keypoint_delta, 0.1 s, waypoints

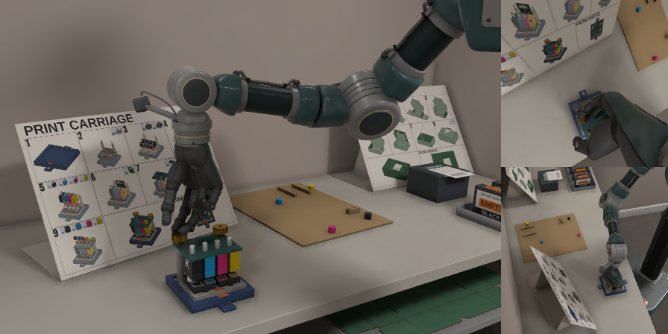R -123 318 814, -28 80 -53, 36 60 72, 31, tips 15 24 124, 24 70 125, 6 69 125, -10 40 66, -21 39 59. Base. Camera 445, 0 26 97, 100 -1 0

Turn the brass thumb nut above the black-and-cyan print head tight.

R521506481431496554469503534t500500500i501507501m500505502r500501499l500500499 B500500500
